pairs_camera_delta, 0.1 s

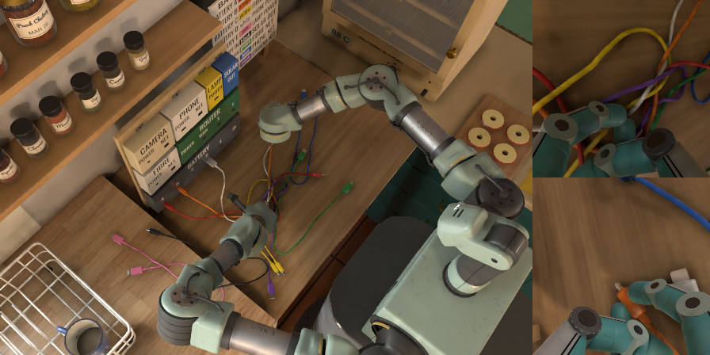R 25 -188 1564, 1 -23 97, -5 97 23, 22, tips 0 28 102, 11 9 146, -12 6 146. L -4 89 1433, 17 -20 97, 24 -94 -24, 11, tips 0 -28 100, 7 0 145, -5 0 144. Base. Camera 1333, 2 -45 -89

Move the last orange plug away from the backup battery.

R: position x=-1 y=+0 z=+4 rotation rx=+0.0 ry=+0.0 rz=+0.0 grip=-15 thumb thumb_x=+0 thumb_y=+0 thumb_z=+0 index index_x=-6 index_y=-3 index_z=-3 middle middle_x=+7 middle_y=-2 middle_z=-3 | L: position x=+0 y=+2 z=+2 rotation rx=-0.2 ry=+0.0 rz=-0.1 grip=-2 thumb thumb_x=+0 thumb_y=-1 thumb_z=+2 index index_x=-3 index_y=-2 index_z=+0 middle middle_x=+1 middle_y=-3 middle_z=+1 | base forward=+0 left=+0 turn_left=+0.0
